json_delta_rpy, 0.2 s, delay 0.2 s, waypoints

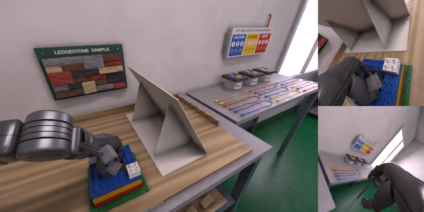R 452 -371 361, 49 -18 -85, 80 -30 52, 50, tips 15 15 124, 24 80 126, 6 80 125, -10 40 66, -21 39 60. L 444 152 73, 0 0 -100, -95 30 0, 24, tips 15 -20 125, 15 -72 125, 6 -45 63, -10 -43 56, -22 -41 51. Base. Camera 176 3 425, 87 4 -48, 4 -100 -1

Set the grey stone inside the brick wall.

{"right": {"position": {"x": -0.4, "y": -0.2, "z": 0.1}, "grip": 0.53, "thumb": {"thumb_x": 0.0, "thumb_y": 0.1, "thumb_z": 0.0}, "index": {"index_x": 0.0, "index_y": 0.8, "index_z": 0.0}, "middle": {"middle_x": 0.0, "middle_y": 0.8, "middle_z": 0.6}, "ring": {"ring_x": 0.0, "ring_y": 0.1, "ring_z": -0.1}, "little": {"little_x": 0.3, "little_y": -0.1, "little_z": 0.1}}, "left": {"position": {"x": 0.0, "y": -0.4, "z": -6.0}, "rotation": {"roll": 0.0, "pitch": -0.6, "yaw": 0.5}, "grip": 0.09, "thumb": {"thumb_x": 0.0, "thumb_y": -5.5, "thumb_z": -1.0}, "index": {"index_x": 0.3, "index_y": 6.1, "index_z": -1.0}, "ring": {"ring_x": -0.1, "ring_y": -0.2, "ring_z": -0.1}, "little": {"little_x": 0.6, "little_y": 0.9, "little_z": 0.6}}, "base": {"forward": -0.1, "left": 0.3, "turn_left": 0.0}}
